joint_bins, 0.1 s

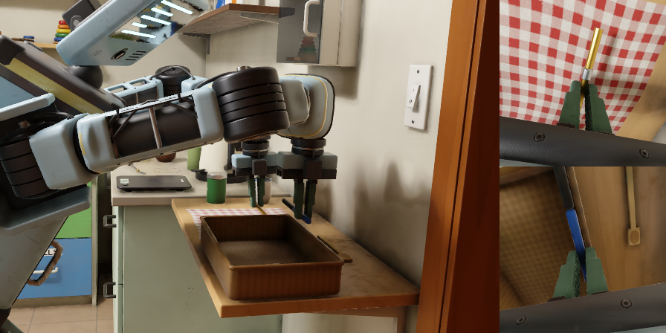R joints 141 25 -106 87 -71 84 -31, 556 -123 96, 0 0 -100, 100 -2 0, 9. L joints 141 32 -111 100 -79 75 -27, 537 150 48, 8 -1 -100, 100 -1 8, 8. Torso joints 353. Base. Camera 167 -1125 381, 26 95 -18, 97 -25 5

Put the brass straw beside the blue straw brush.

129 126 129 134 129 126 136 19 128 132 126 135 129 128 130 18 128 128 128 128
